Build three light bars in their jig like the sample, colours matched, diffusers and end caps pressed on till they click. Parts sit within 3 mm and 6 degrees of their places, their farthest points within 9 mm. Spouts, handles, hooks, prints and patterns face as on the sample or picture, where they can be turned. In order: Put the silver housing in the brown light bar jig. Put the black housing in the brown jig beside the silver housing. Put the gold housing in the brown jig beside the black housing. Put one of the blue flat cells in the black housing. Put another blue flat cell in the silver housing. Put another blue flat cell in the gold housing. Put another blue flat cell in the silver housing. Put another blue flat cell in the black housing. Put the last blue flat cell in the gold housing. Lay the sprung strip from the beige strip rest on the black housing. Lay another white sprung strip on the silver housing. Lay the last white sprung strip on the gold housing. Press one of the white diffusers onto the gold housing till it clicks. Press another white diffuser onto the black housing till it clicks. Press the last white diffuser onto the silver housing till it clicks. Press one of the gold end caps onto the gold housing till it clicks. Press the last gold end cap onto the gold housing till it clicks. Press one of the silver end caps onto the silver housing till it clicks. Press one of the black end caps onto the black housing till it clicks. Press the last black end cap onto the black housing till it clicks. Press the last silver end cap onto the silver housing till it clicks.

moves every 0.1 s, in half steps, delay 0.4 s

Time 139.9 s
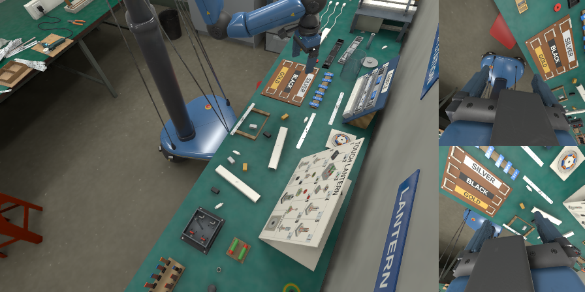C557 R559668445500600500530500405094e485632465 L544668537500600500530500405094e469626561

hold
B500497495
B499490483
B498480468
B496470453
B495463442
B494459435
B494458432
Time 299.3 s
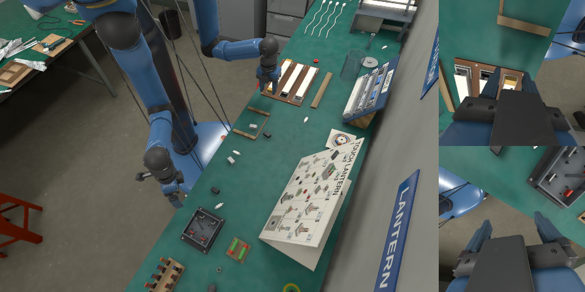C557 R437715339501600495522495403094e420683416 L530716458503600498411503546048e469683506

L461516418502490505500
L469526436505492504500
L482528465
L494526489
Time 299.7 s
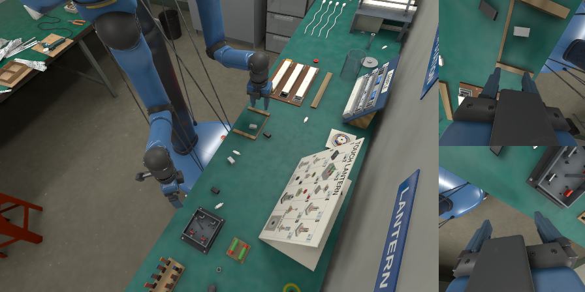C557 R437715339501600495522495403094e420683416 L519715435503600497407503537048e476683500

L498516499
hold
hold
hold
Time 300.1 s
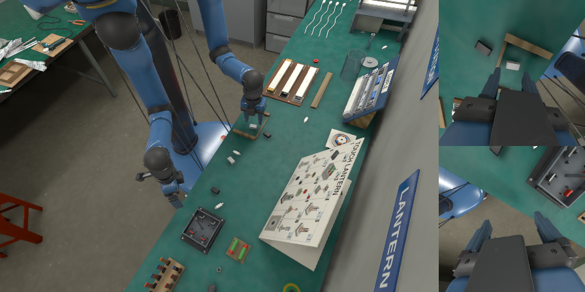C557 R437715339501600495522495403094e420683416 L512720421501600501405500532048e480682491

R512502503500492500500 L501508498
R529502507502482501460 L501518498
R555502513502466501460 L502520501
R580504516504452501460 L501518503499500502477
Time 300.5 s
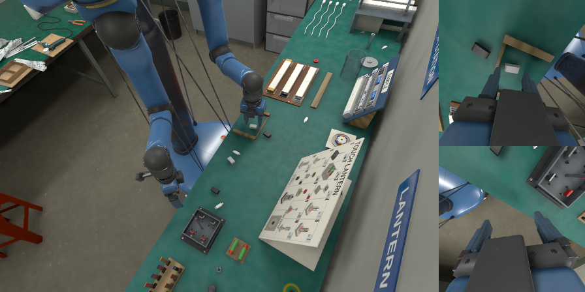C557 R437715339501600495522495403094e420683416 L511722421500600500405500532048e480682492

R597508521504440501500 L500512500
R605512522504436500500 L500504500500500500500
R595518520504442500467
R575522517504452501500 L498498499
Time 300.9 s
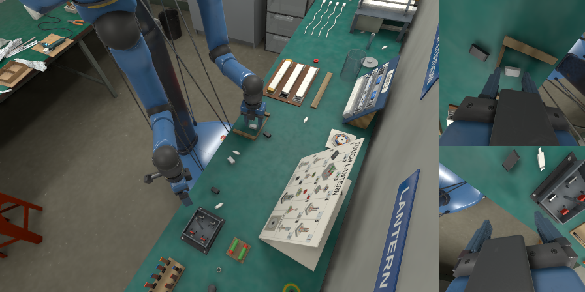C557 R446715341501600496541496409094e419683415 L512726421500600500405500532048e479682492

R543524510502472501500
R517524505501490498500
R504514501501498498500 L500500500500500500490
R500504500 L500498500
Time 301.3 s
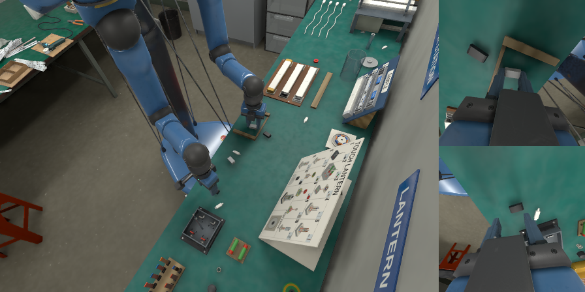C557 R467719346500600500576500435047e421683408 L512727421500600500405500532032e479682492

L500486500
L502472501
L507456505498500499500
L514446514
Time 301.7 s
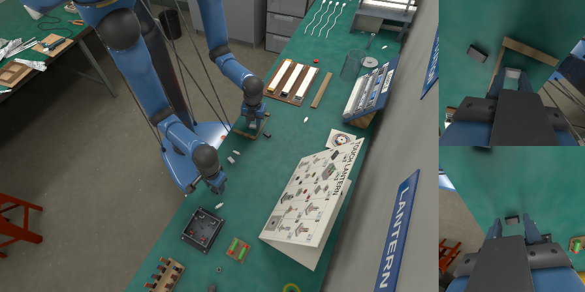C557 R471723347500600501581501442047e422683407 L512727421500600500405500532032e479682492

L537452538495502496500
L562466561492504493500
L578484576494506493500
L585496585500506496500
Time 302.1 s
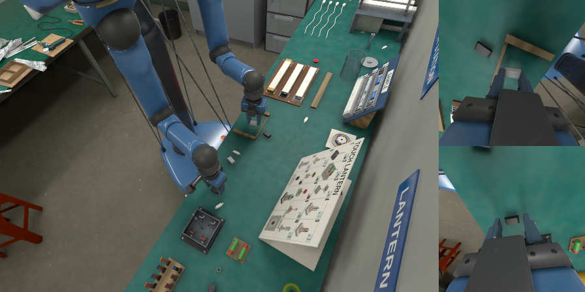C557 R471723347500600501581500442047e423683407 L513719421500600499405500532032e480682492

L586500587501506496500
L588500588503506497500
L587502590505506498500
L587502590505506498500
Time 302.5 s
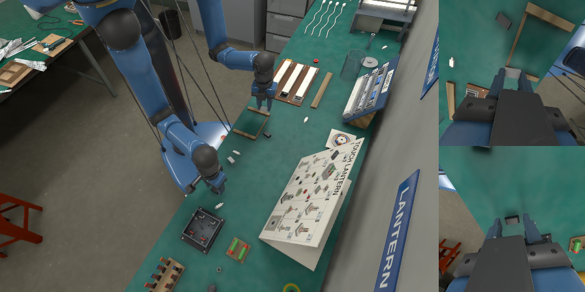C557 R471723347500600501581500442047e423683407 L527713435503600494406505535032e479683497

L587500590505506498500
L587500590504506500500
L587500590504506500500
L585502589506506502500
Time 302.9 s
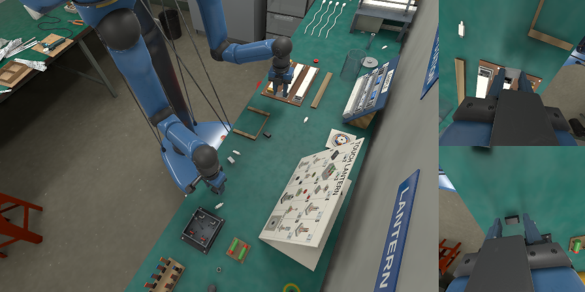C557 R471723347500600501581500442047e422683407 L546713454504600496408506539032e480683498

L585502589505506504500
L586500587504506506500
L582500586502506505500
L580504581501506503500
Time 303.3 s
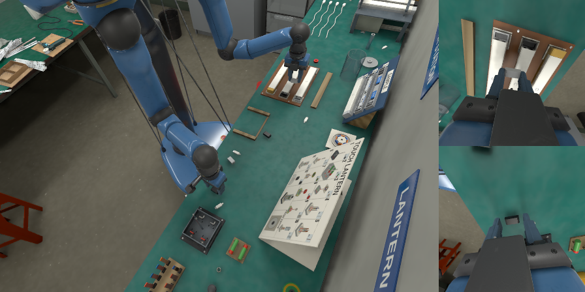C557 R471723347500600501581500442047e422683407 L565713474504600498410504544032e489682497

L567512569
L554518555501504498500
L533522532
L513522511
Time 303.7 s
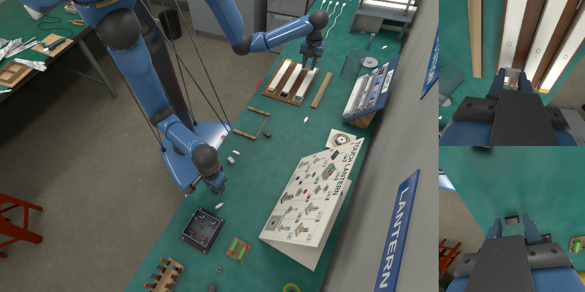C557 R471723347500600501581500442047e422683407 L583713493499600499412500548032e505678499

L502514501
hold
hold
hold
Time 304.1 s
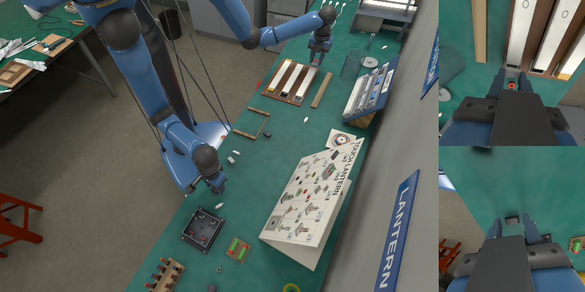C557 R471723347500600501581500442047e422683407 L592717503500600500413500550032e514674502

L500506500
L500510500
L498510499
L499510497
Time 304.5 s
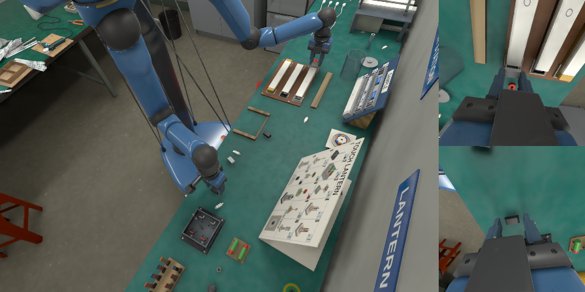C557 R471723347500600501581500442047e422683407 L592719503500600500413500550032e514674502

L499512497
L500512500
L500512500
L500512500
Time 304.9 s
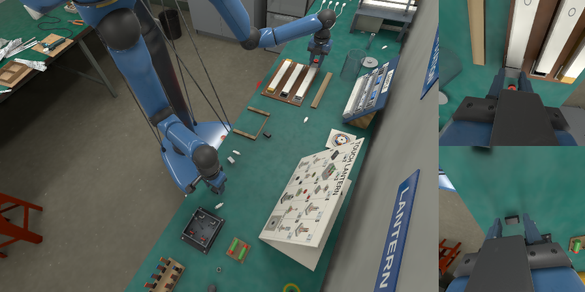C557 R471723347500600501581500442047e422683407 L592720503500600500413500550032e513674502

L497514501
L496522500
L493532502
L491540501
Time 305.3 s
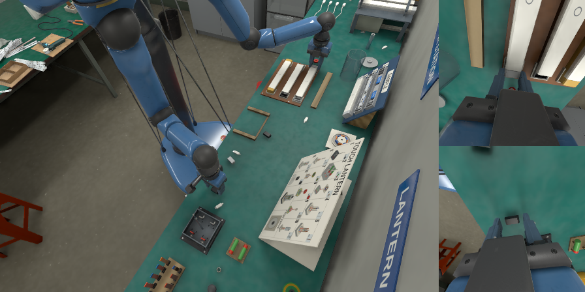C557 R471723347500600501581500442047e422683407 L592723502500600500413500550032e513675502

hold
L491540501
hold
hold
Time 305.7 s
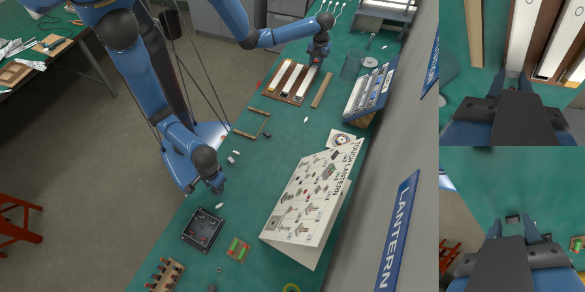C557 R470723347500600501581500442047e422683407 L592723502502600499413502550032e513675502

L494528500
L496518500
L497510501
L500502500
L500496500
L500492500
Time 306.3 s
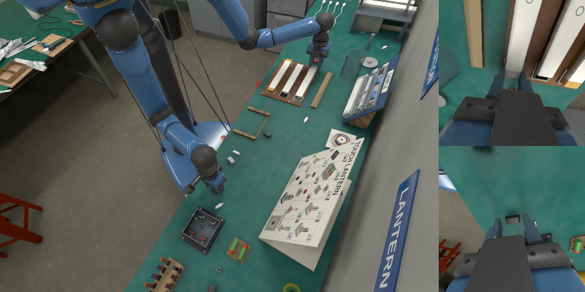C557 R470723347500600501581500442047e422683407 L592724502502600499413502550032e513675502

L500490500
hold
hold
hold
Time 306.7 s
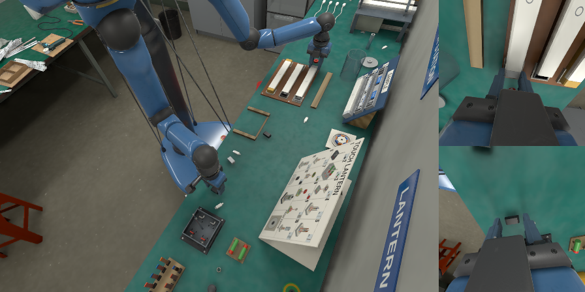C557 R471723347500600501581500442047e423683407 L592724502500600500413500550032e513675502

R501508503 L500504500
R502516505498498499500 L500508500499500502516
R500520504
R499520502500500500477
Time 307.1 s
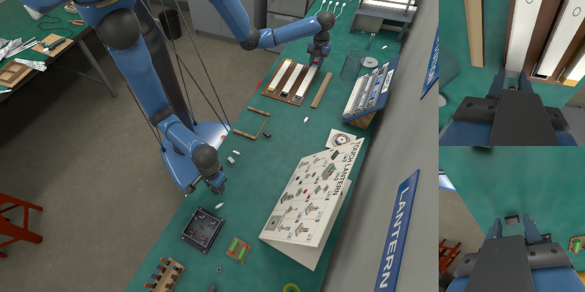C557 R471723347500600501581500442047e423683407 L592723502500600500413500550032e513675502

hold
hold
R500500500
hold
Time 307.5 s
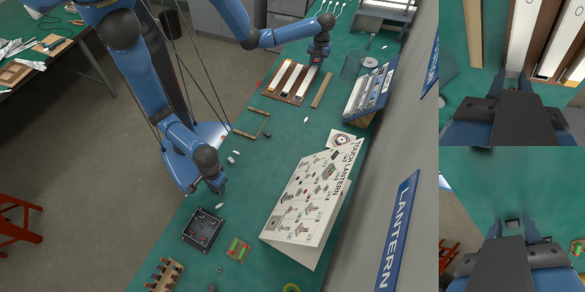C557 R471725347500600500582500443047e422683408 L592724502500600500413499550032e513675502

hold
hold
R500500500500500500490
hold
